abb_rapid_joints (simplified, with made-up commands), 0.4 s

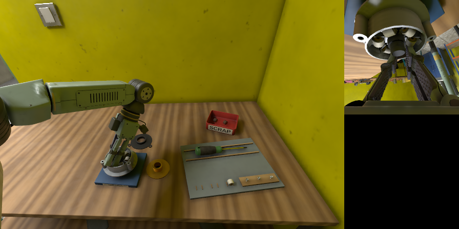R joints -53 117 110 90 58 114 11, 622 169 82, -61 26 -75, -56 -81 17, 17. Torso joints 607. Base. Camera 359 -165 511, 75 30 -58, 33 -94 -6
MoveAbsJ [-52.9,117.1,109.8,90.1,58.2,113.7,10.6], v10, fine, tool0;
g_MoveTo 17.3;
Set_torso [607.2];
Set_base [0.0,0.0,0.0];

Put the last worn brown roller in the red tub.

MoveAbsJ [-52.7,116.8,110.1,90.3,58.7,113.4,10.7], v10, fine, tool0;
g_MoveTo 10.2;
